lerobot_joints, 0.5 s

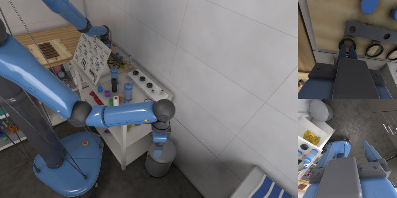R joints 9 30 85 0 -115 -9, 591 -300 270, 0 0 -100, 0 -100 0, 94. L joints 72 36 33 -2 -70 -35, 233 708 42, -3 -2 -100, 60 -80 0, 12. Torso joints 845. Base. Camera 479 -669 931, 10 69 -72, 99 -4 11
{"right_j1.pos": 9.4, "right_j2.pos": 30.2, "right_j3.pos": 84.6, "right_j4.pos": 0.0, "right_j5.pos": -114.7, "right_j6.pos": -9.4, "right_grip.pos": 100, "left_j1.pos": 72.1, "left_j2.pos": 35.7, "left_j3.pos": 32.7, "left_j4.pos": -1.5, "left_j5.pos": -70.3, "left_j6.pos": -34.7, "left_grip.pos": 13, "t1.pos": 845.0, "forward.pos": 0.0, "left.pos": 0.0, "turn_left.pos": 0.0}

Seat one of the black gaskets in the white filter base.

{"right_j1.pos": 9.4, "right_j2.pos": 30.2, "right_j3.pos": 84.6, "right_j4.pos": 0.0, "right_j5.pos": -114.7, "right_j6.pos": -9.4, "right_grip.pos": 100, "left_j1.pos": 72.1, "left_j2.pos": 38.1, "left_j3.pos": 26.3, "left_j4.pos": -1.6, "left_j5.pos": -66.2, "left_j6.pos": -34.5, "left_grip.pos": 13, "t1.pos": 845.0, "forward.pos": 0.1, "left.pos": -0.1, "turn_left.pos": 0.0}
